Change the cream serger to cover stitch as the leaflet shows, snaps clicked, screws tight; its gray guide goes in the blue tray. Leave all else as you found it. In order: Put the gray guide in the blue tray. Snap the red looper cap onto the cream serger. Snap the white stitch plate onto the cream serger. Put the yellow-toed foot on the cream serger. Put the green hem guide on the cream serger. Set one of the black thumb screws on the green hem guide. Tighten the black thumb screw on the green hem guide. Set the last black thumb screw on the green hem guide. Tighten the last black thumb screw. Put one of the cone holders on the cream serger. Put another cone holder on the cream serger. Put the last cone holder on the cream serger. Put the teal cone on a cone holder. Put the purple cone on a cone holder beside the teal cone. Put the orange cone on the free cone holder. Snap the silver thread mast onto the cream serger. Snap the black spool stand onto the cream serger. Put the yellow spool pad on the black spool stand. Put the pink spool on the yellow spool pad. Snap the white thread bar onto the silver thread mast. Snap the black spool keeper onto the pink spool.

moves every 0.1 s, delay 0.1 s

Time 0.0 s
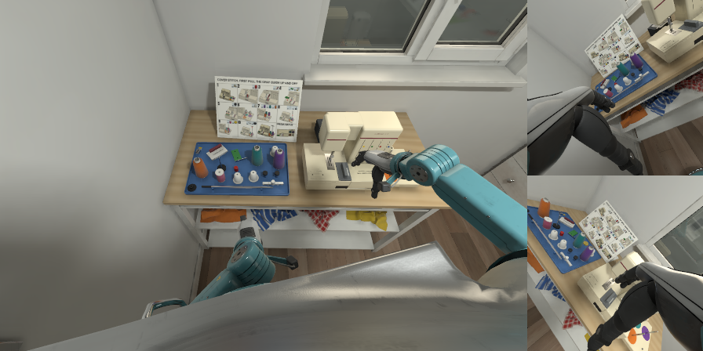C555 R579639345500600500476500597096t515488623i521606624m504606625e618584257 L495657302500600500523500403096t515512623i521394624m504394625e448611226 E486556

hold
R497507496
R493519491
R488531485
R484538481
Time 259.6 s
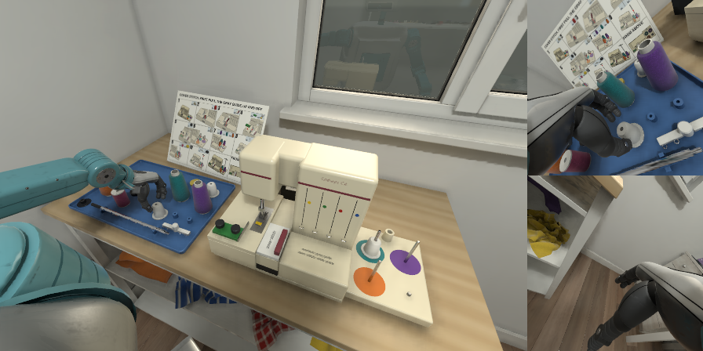C537 R613664216500600500568500574096t515488623i521606624m504606625e563595138 L420619377500600500482500402044t515482624i524424625m507423626e386552290 E543537

L500513500e501506500
L500508500
L500503500
hold
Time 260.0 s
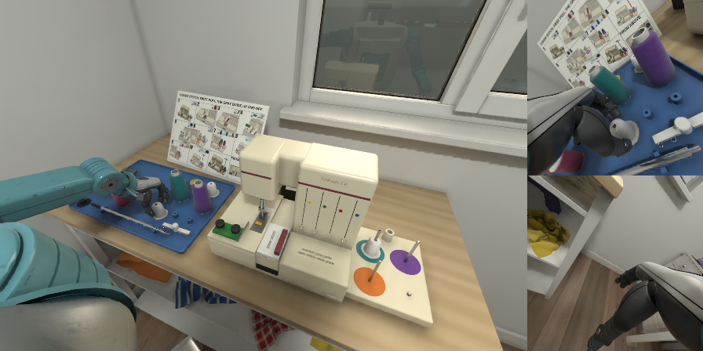C537 R613664216500600500568500574096t515488623i521606624m504606625e563595137 L420623377500600500482500402044t515482624i524424625m507423626e386554290 E543537

Lt500497500i500502500m500504499
Lt500495500i500505500m500506499
hold
Lt500496500i500504500m500505500
Lt500496500i500504500m500504500
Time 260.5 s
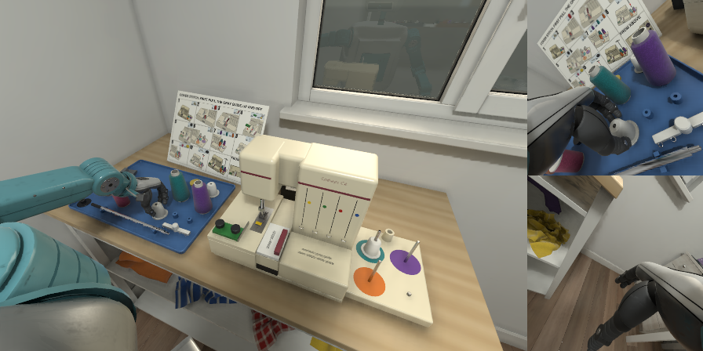C537 R613664216500600500568500574096t515488623i521606624m504606625e563595137 L420623377500600500482500402035t515478624i524428625m507429625e386554290 E543537

Lt500496500i500504500m500504500
Lt500496500i500504500m500504500
Lt500496500i500504500m500504500
Lt499500500i500504500m500499500
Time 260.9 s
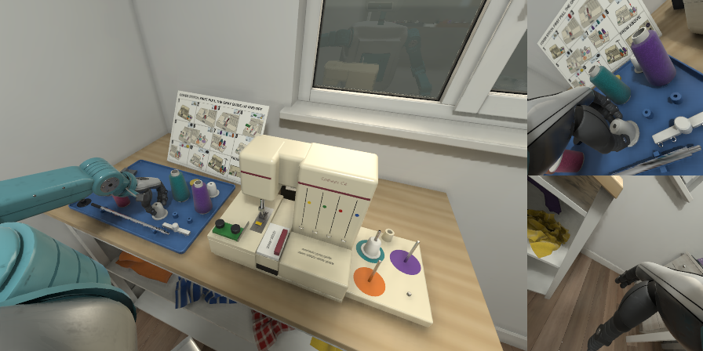C537 R613664216500600500568500574096t515488623i521606624m504606625e563595137 L420623377500600500482500402028t516475625i524432625m507433625e386554290 E543537

Li500504500m500499500
Lt500496499i499500500m500502499
Lt501489498i499502499m500505499
Lt501488498i499502499m500505499
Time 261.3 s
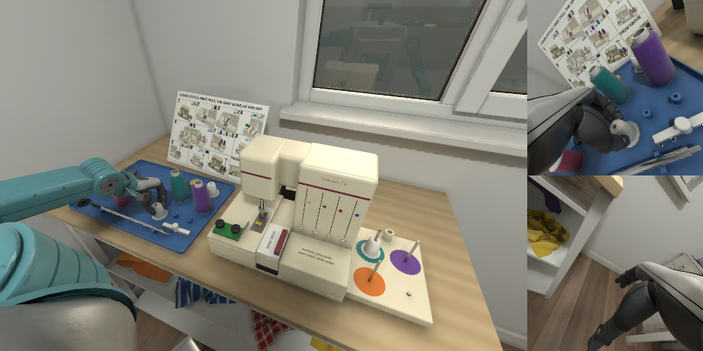C537 R613664216500600500568500574096t515488623i521606624m504606625e563595138 L420623377500600500482500402026t515475625i524434625m507433625e386554290 E543537

Lt501491498
Lt501491498i500505499m500505499
Lt501490497i499506499m499506498
Lt501489497
L501498500
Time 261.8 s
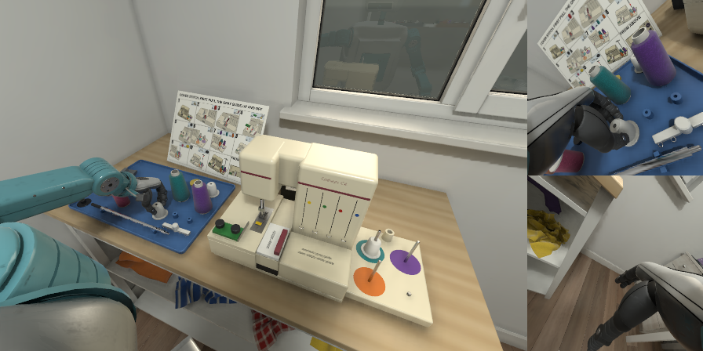C537 R613664216500600500568500574096t515488623i521606624m504606625e563595138 L420623377500600500482500402024t515472624i524434625m506434625e386554290 E543537

L502487499m500506498
L505474497499501499500
L514464492498503499500e496495494
L523460487497506499500
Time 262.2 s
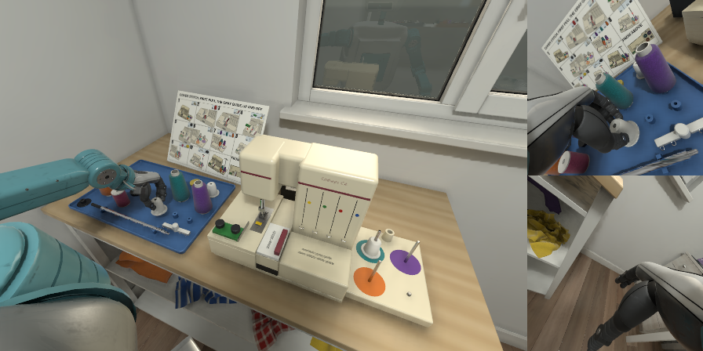C537 R613664216500600500568500574096t515488623i521606624m504606625e563595138 L423614375501600499480499402024t515472624i524434626m506434625e385552288 E543537

L528458484496507498500t501488497
L530458483496507498500t501487497i499507498m500507498
L531457483496507498500t501485496i499508498m500508497e501495505
L532457483496507498500e503497510
